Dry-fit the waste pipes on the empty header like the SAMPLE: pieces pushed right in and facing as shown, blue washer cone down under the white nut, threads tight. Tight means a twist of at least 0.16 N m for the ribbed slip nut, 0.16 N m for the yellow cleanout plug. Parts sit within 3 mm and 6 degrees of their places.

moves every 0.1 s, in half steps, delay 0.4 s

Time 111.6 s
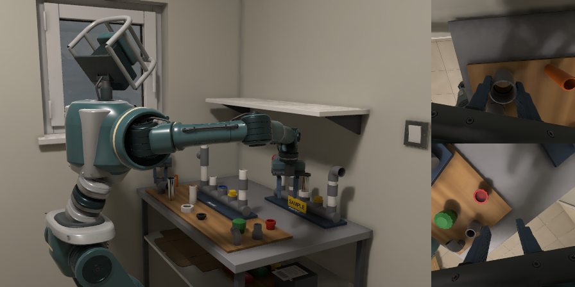C509 R565606596500600500600500499043e530537530 L435627735500600500598500520038e372545701

L545440396
L562450399498498501500
L577454411
L595456427499498498500
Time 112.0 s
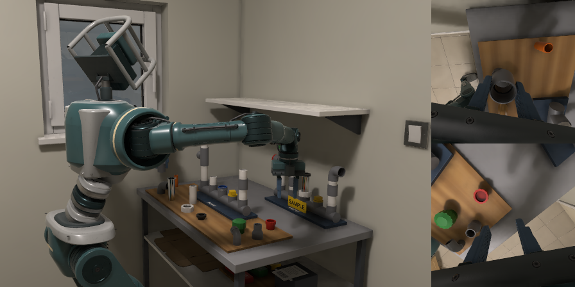C509 R565606596500600500600500498043e530537530 L439606722500600501598500521038e368538700

L608456445
L615460462500498500500e614468489
L622464472500498500500
L625472480
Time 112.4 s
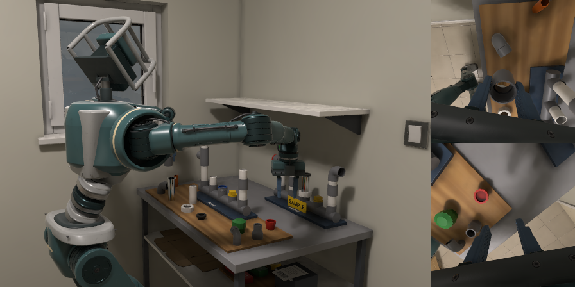C509 R565606596500600500600500498043e530537530 L453595702500600500598500522038e381533701

L621488482502498499500
L609526486
L588562490
L551578496
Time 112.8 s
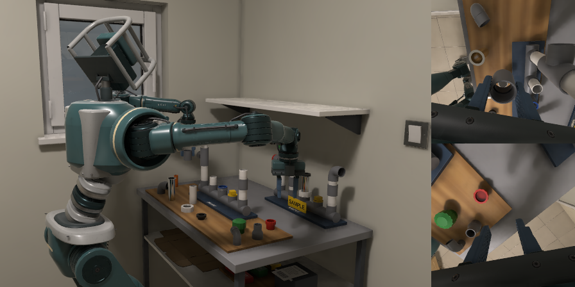C509 R565606596500600500600500498043e530537530 L478587694499600500597501523038e406528697

L522570500
L504542502
L499516503
hold
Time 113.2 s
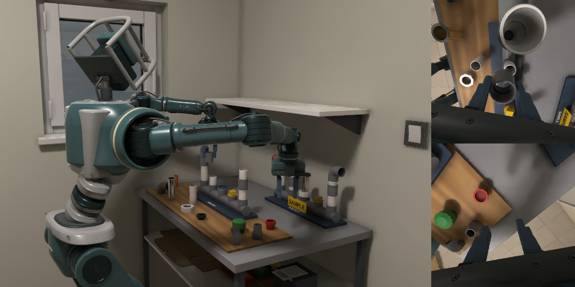C509 R565606596500600500600500498043e530537530 L499594690499600500597501524038e425534690

hold
hold
hold
L499510503499498498500
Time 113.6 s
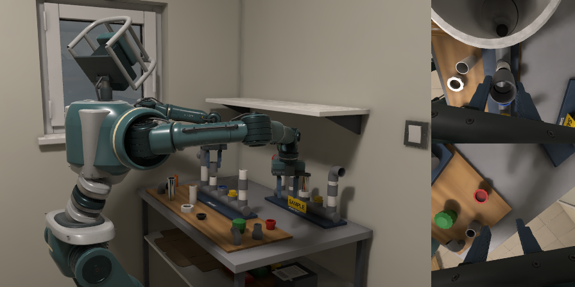C509 R565606596500600500600500498043e530537530 L500601690500600500597500524038e426536690

L499522503
L499530503497500499500
L501530502
L502530499
L500532500
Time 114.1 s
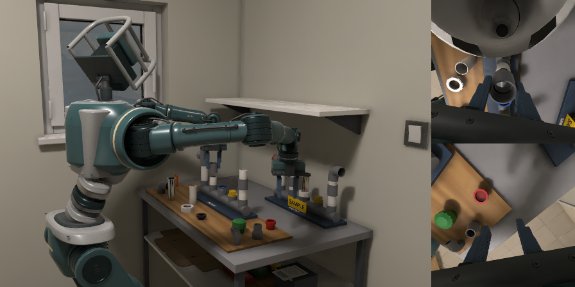C509 R565606596500600500600500498043e530537530 L500603691501600500597499525038e425538690

L500528500
L500520500
L500510500
hold
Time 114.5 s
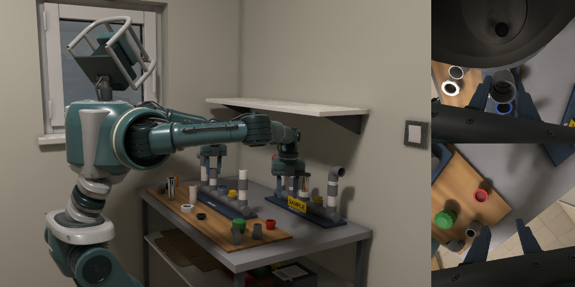C509 R565606596500600500600500498043e530537530 L500610691501600499597500525038e426541690

hold
L501502502
hold
hold
L500502500
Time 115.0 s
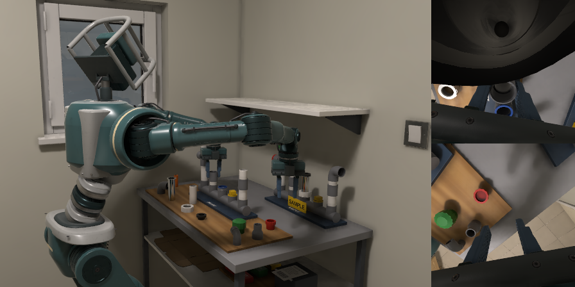C509 R565606596500600500600500498043e530537530 L500612691501600499597500525038e426542690

L500500500
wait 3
L500500500500500500512
hold
hold
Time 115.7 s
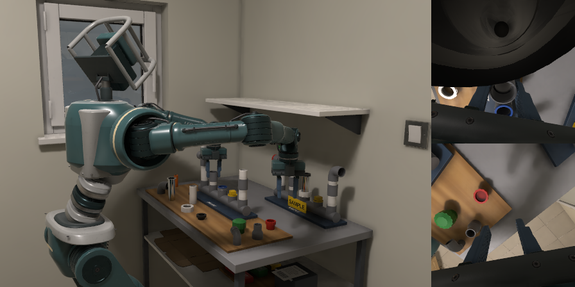C509 R565606596500600500600500498043e530537530 L501612691501600499597500525038e426542690

hold
L500496500
L500478500
L497452499
L493420500500494500500
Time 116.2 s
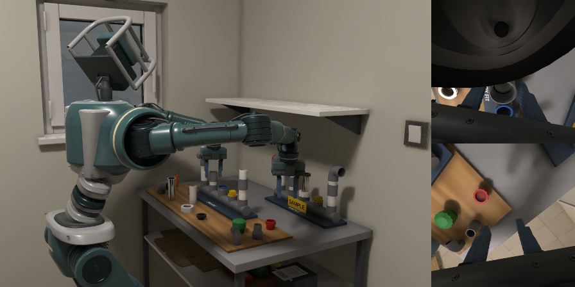C509 R565606596500600500600500498043e530537530 L501612691500600499597500525050e426542690

L483398500500488500504
L462396497500482500500
L437414497500478500500
L413452497500474500500
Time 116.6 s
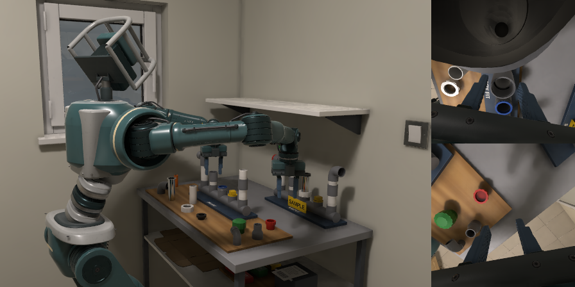C509 R565606596500600500600500498043e530537530 L500607691501600499597500525050e425540690

L398490497498470501500
L392522499499468503500e400498528
L393538501499466503500
L395546507498466501500
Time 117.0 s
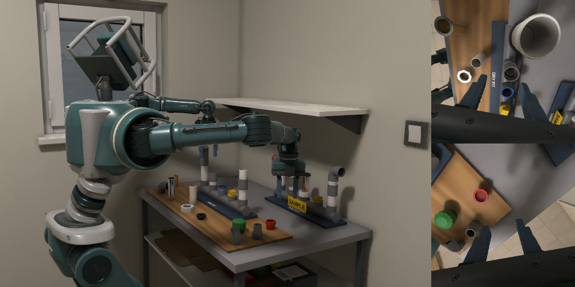C509 R565606596500600500600500498043e530537530 L490585690501600500592499538054e411529696

L399550516498464501500
L404552527498466501500
L414556540499468503500
L428558557501470502500
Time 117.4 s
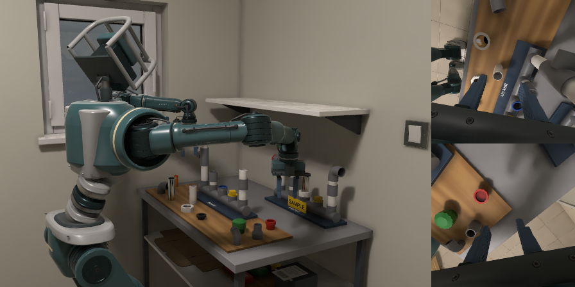C509 R565606596500600500600500498043e530537530 L468589691501600500581499559054e390530701

L441562572501472502500
L455562582500474500500
L464562581500478500500
L473556563501486502500e497508499
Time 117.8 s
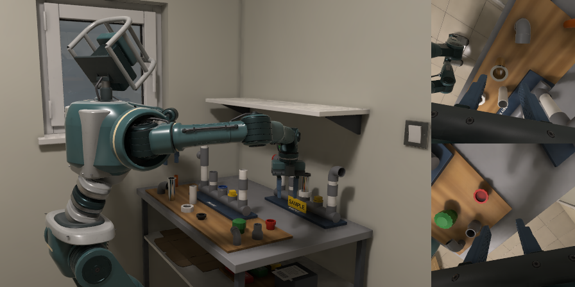C509 R565606596500600500600500498043e530537530 L449601698500600500564500577054e372537701

L484544540
L494522519
hold
hold
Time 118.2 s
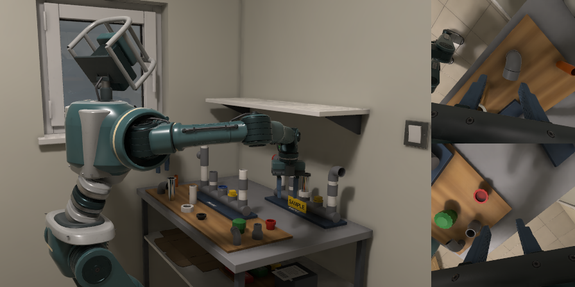C509 R565606596500600500600500498043e530537530 L440612713500600500550500586054e367541700

hold
hold
L501502502
L501516502
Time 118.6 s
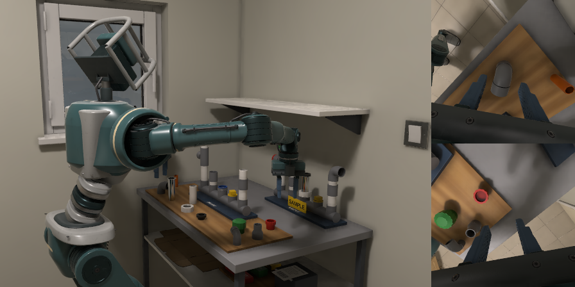C509 R565606596500600500600500498043e530537530 L438618718500600500549500587054e368542700

L502532503500502500500
L501544502500504500500
L500548500
L498552501500502500500
L500550500
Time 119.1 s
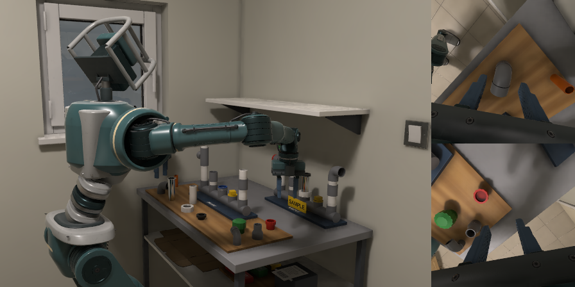C509 R565606596500600500600500498043e530537530 L438620718500600500549500587054e369543701

L500544500
L500536500
L500522500
hold
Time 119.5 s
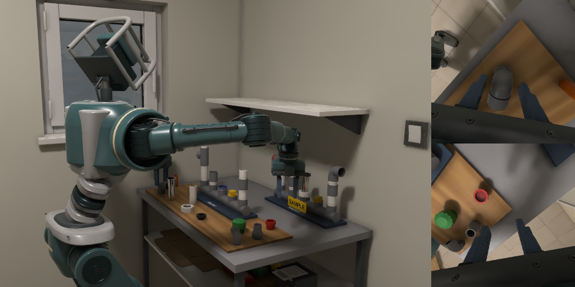C509 R565606596500600500600500498043e530537530 L438631718500600500551500586054e372546701

hold
L500498500500500500460
L500498500500500500460
L500500500500500500460
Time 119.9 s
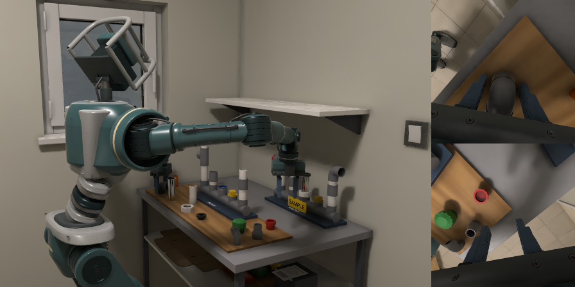C509 R565606596500600500600500498043e530537530 L439637718500600500551500586054e374548701

L500500500500500500460
L500500500500500500461
hold
hold
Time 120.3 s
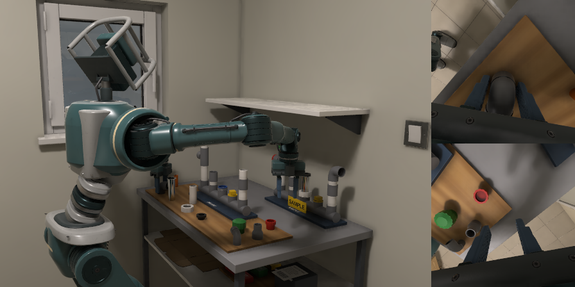C509 R565606596500600500600500498043e530537530 L439637718500600500551500586039e374547701

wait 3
L500476500
L502448499
L513416491499502498500
L525400480500506500500e493464497
L545400464500510500500
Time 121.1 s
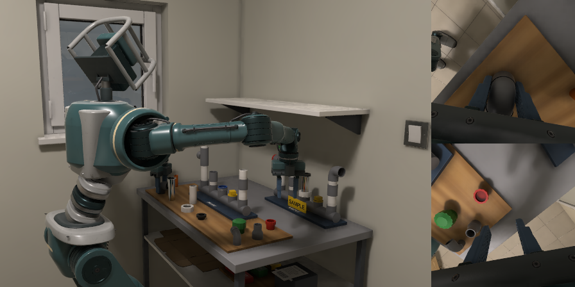C509 R565606596500600500600500498043e530537530 L438635718500600500551500586038e373547701

L561412448500512500500
L573432437498512501500
L582450432498514501500
L588462427500516500500
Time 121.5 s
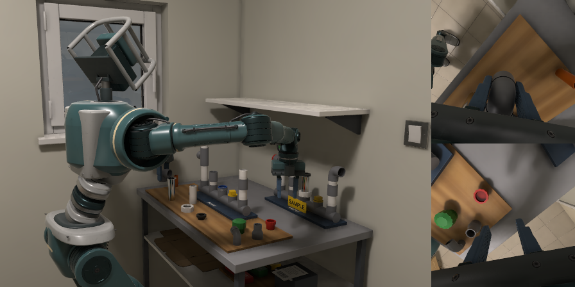C509 R565606596500600500600500498043e530538530 L444616714501600500554499584038e372541701

L590464426500516500500
L590464426500516500500e590478489
L590466426500518500500e594474481
L590466426499518498500
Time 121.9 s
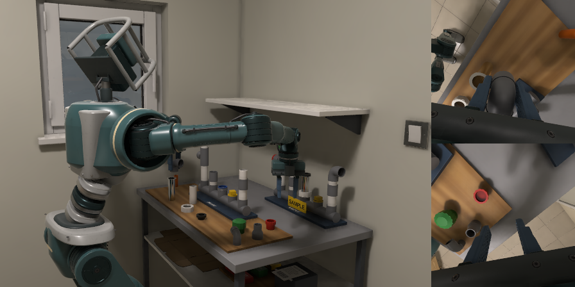C509 R565606596500600500600500498043e530537530 L458605702500600500561500579038e381537702

L587466425499518498500
L587466425502518499500
L590466426502518499500
L590464426500516500500
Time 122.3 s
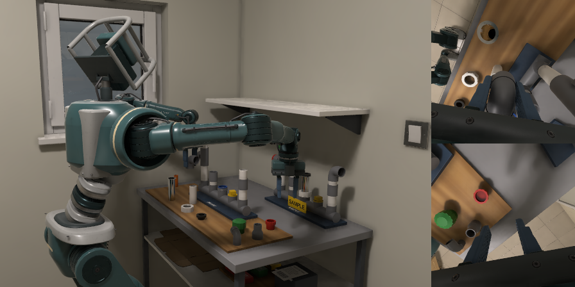C509 R565606596500600500600500498043e530537530 L477598686499600500571500571038e401532699

L589466424499516498500
L589466424499514498500
L590466426502514499500
L590468426502512499500
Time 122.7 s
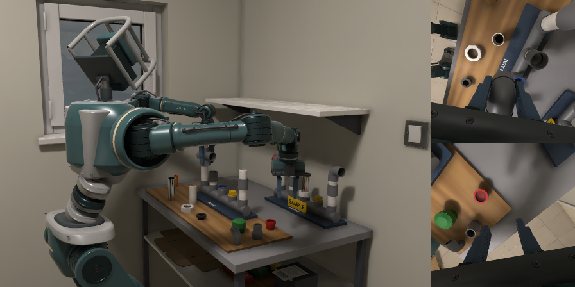C509 R565606596500600500600500498043e530537530 L496591670500600500579500561038e421529691

L585472429501510497500
L568486443
L549498459
L525504480500502500500
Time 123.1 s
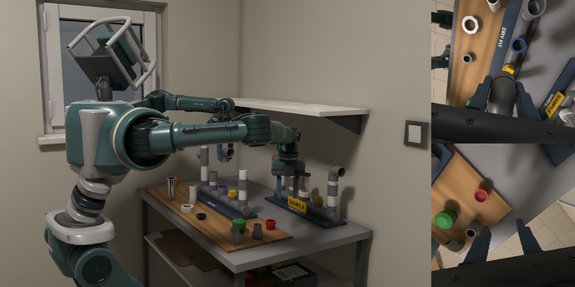C509 R565606596500600500600500498043e530537530 L517583652499600500586501551038e444528671

L509500496
hold
hold
L501504494
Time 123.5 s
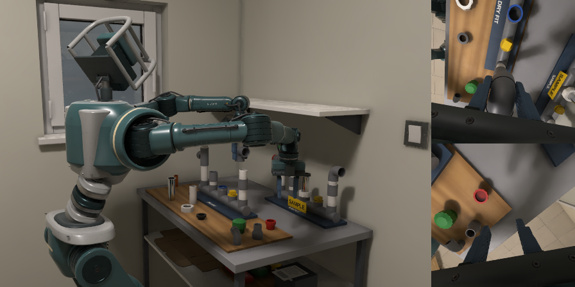C509 R565606596500600500600500498043e530537530 L527581642500600500587500549038e454530657

L504508488
L505512487
L505512487
L505512487
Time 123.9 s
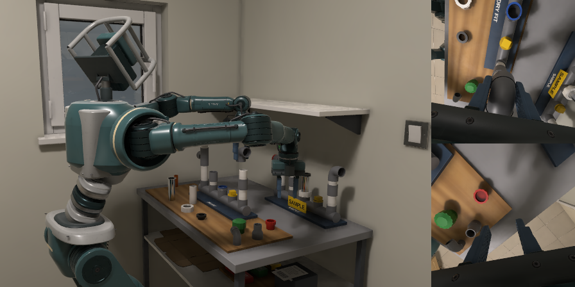C509 R565606596500600500600500498043e530537530 L528581642500600500587500549038e454530656

L505512487
L505512487
L505514489
L503516493
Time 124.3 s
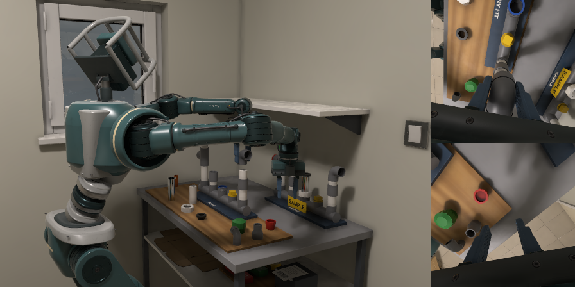C509 R565606596500600500600500498043e530537530 L529584639500600500587500549038e455531655

L502518499
L500518500
L500518500
L500518500
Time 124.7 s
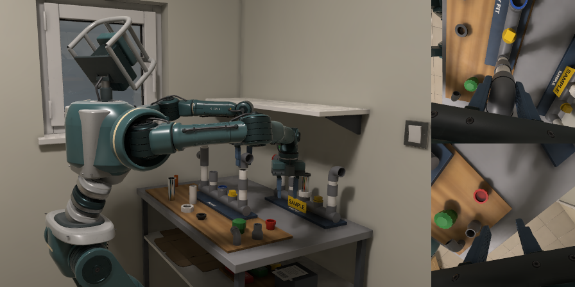C509 R565606596500600500600500498043e530537530 L530587637500600500587500549038e456533652

L500518500
L500516500
L500516500
L498510501
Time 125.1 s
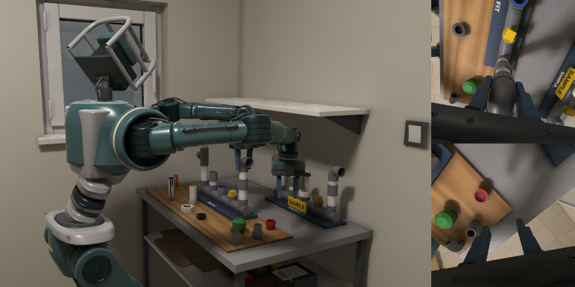C509 R565606596500600500600500498043e530537530 L530591637500600500587500549038e456535653

hold
hold
L500502500501500502500
hold
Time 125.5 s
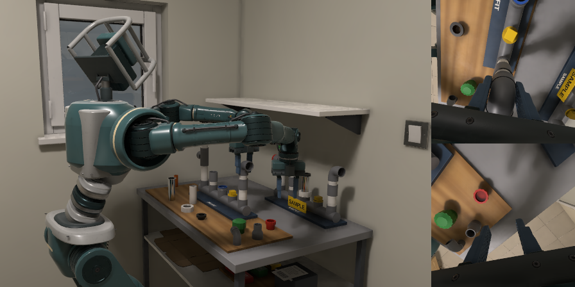C509 R565606596500600500600500498043e530537530 L530594637500600500587500549038e456537653

hold
L500504500500500500512
hold
hold
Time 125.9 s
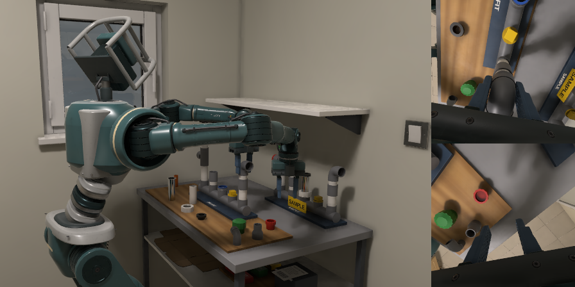C509 R565606596500600500600500498043e530537530 L530594637500600500587500549038e456537653

hold
L500494500
L500472500
R497498499500498500500 L500444500
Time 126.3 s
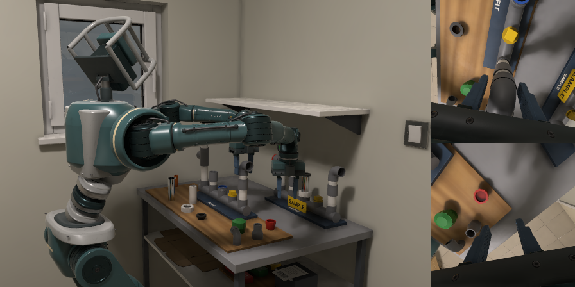C509 R565606596500600500600500498043e530537530 L530594637500600500587500549050e456537653

R484486499500490500500 L497412502500496500500
R469474497500480500527 L492394506500488500507
R446480496500460500500 L475412520500466500500e478442520
R431492494500440500500 L456442535500444500500e461450553
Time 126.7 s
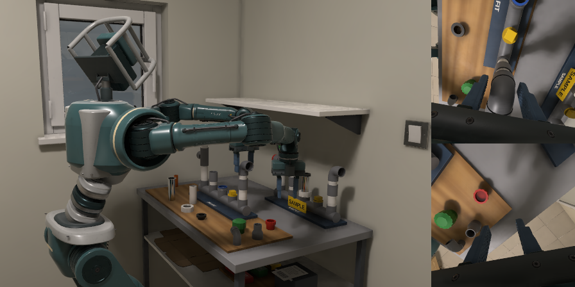C509 R565606596500600500600500499043e530537530 L530589637500600500587500549050e456534652

R426504495500430500500 L447466544500432500500
R429508496500426500500 L449476542500426500500
R433512495500424500500 L452482540500424500500
R436514495501424502500 L451486538500422500500
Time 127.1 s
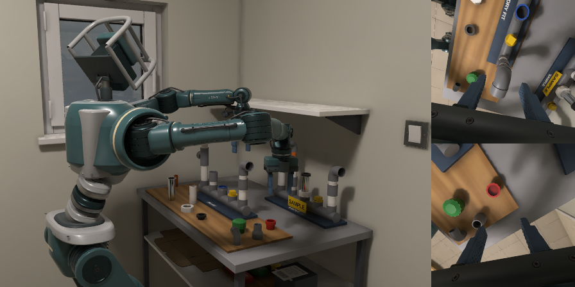C509 R555603595500600500596500527066e530535525 L525571641500600500574500568057e451523657

R438514499501422502500e499502496 L453488537500420500500
R438514502498422501500e500498500 L455488536500420500500
R439514506500422500500e501500509 L456490535498420501500
R439516510500422500500 L456490535498420501500
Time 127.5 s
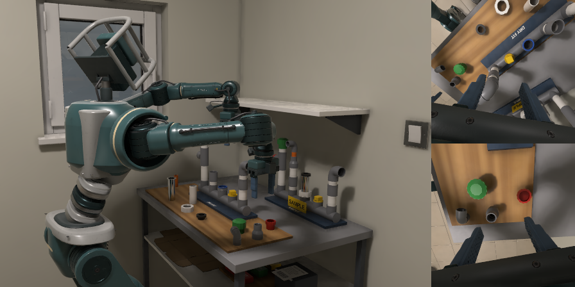C509 R542604594501600500573499569070e529536521 L516567648500600500534500594057e444518667

R438518516500424500500 L456488538500420500500
R437520521500424500500 L455488536500422500500
R438524530500428500500 L455488536500422500500
R439528535500434500500 L455488536501420502500
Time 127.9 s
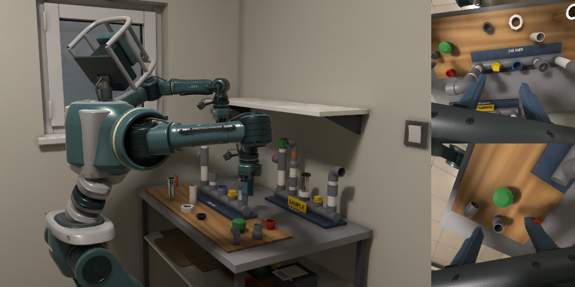C509 R527608595500600500516500599070e529536521 L505564657500600500469500595057e432513677

R449532532500452500500e502506552 L452488540501422502500
R463532523500470500500e501508540 L449490542500424500500e445480519
R482520512500486500500 L444490546500426500500e440480519
L443490544500434500500e440484519
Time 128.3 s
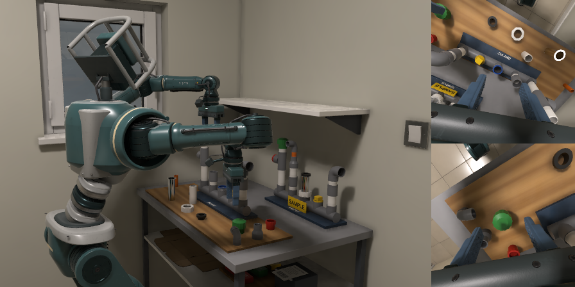C509 R514613601500600500464500593070e531539529 L495561665500600500422500563057e422509683

R500502500 L450500540500452500500
L459506533500472500500
L476506519498488501500
L493502507
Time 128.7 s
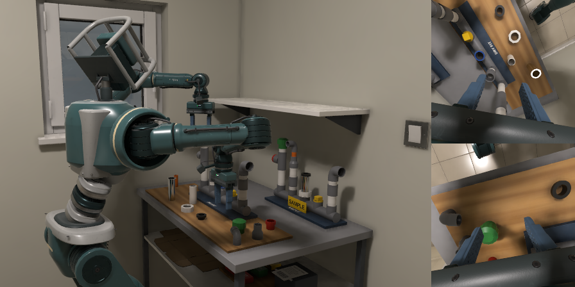C509 R509617604500600500451500587070e531540535 L484559674500600500401500515057e409506687

L500500500501500502500
hold
L500500500
hold
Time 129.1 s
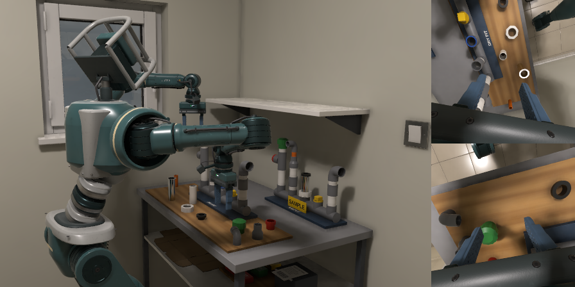C509 R509617604500600500452500588070e531540535 L478560679501600499400501502057e403507689

B500504500
B501511500
B503518500
B504524501
B504529501
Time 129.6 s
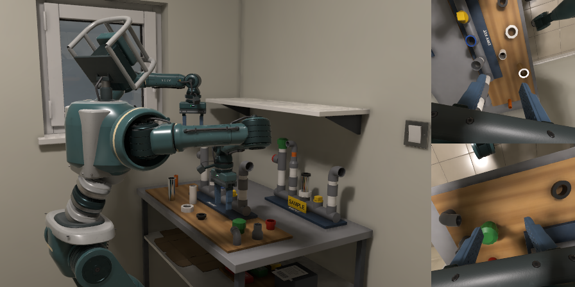C509 R509617604500600500452500588070e530540535 L478560679500600500400500502057e403506690

B504533501
B504534501
B504533501
B504530501
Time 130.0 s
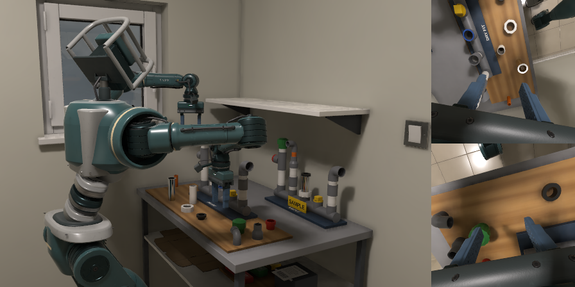C509 R505617611500600500452500588070e526540544 L474560686500600500400500502057e398506698

B503525500
B502519500
B502513500
hold
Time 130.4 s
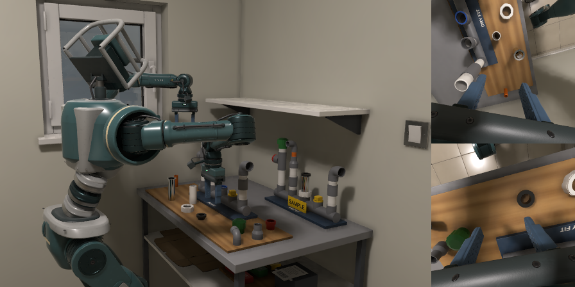C509 R498617624500600500451500587070e519540557 L467560699500600500400500501057e391506710

hold
hold
hold
hold
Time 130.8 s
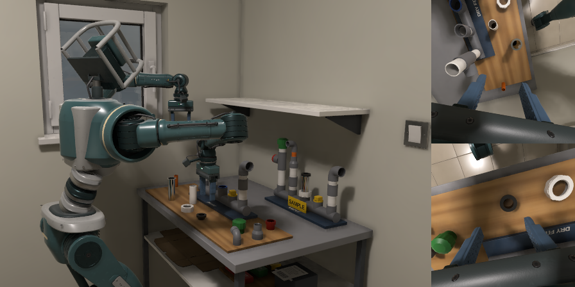C509 R494617630500600500451500587070e516540562 L463560705500600500400500501057e388506715

hold
hold
E498500
E481500
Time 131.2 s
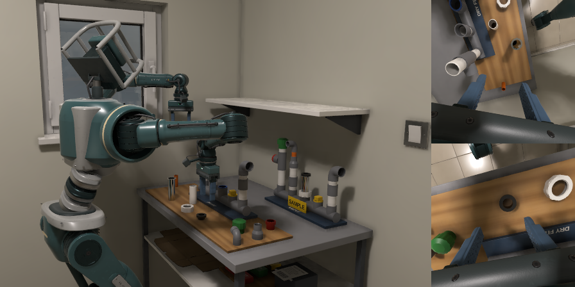C509 R494617630500600500451500587070e516540562 L463560705500600500400500501057e388506715

E453499
E423498
E407497
E413497
E440498
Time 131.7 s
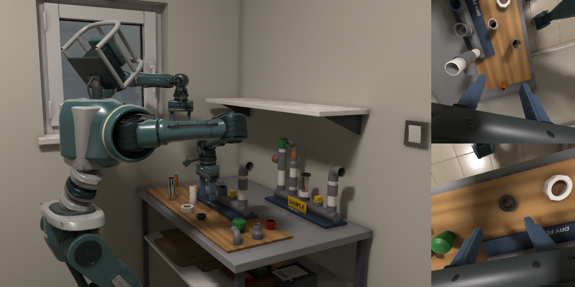C509 R494617631500600500451500587070e516540562 L463560705500600500400500501057e388506715

hold
hold
hold
hold
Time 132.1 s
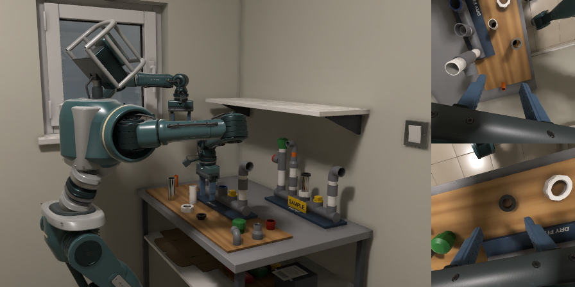C509 R494617631500600500451500587070e516540562 L463560705500600500400500501057e388506715

hold
hold
R488490514
R473484533
